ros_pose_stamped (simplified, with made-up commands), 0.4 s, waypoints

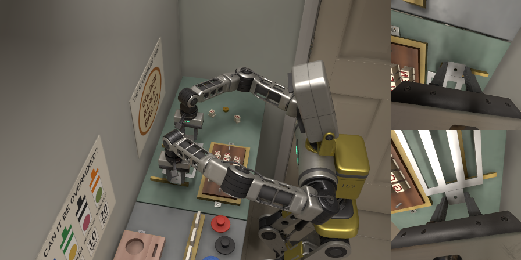R 518 -166 64, 0 0 -100, 99 -11 0, 40. L 543 57 64, 0 0 -100, 99 -11 0, 40. Base. Camera 345 1084 1382, 8 -70 -71, -99 -10 -2
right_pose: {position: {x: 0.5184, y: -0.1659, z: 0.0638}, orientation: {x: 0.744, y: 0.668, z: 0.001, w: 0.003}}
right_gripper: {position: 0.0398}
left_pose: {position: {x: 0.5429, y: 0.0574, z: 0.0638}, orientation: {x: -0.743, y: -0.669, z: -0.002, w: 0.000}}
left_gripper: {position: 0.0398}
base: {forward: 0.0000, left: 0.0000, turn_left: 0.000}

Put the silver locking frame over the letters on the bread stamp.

right_pose: {position: {x: 0.3960, y: -0.1528, z: 0.0717}, orientation: {x: 0.745, y: 0.667, z: 0.000, w: 0.001}}
right_gripper: {position: 0.0296}
left_pose: {position: {x: 0.4211, y: 0.0705, z: 0.0715}, orientation: {x: -0.743, y: -0.669, z: 0.001, w: 0.001}}
left_gripper: {position: 0.0296}
base: {forward: 0.0000, left: 0.0000, turn_left: -0.001}
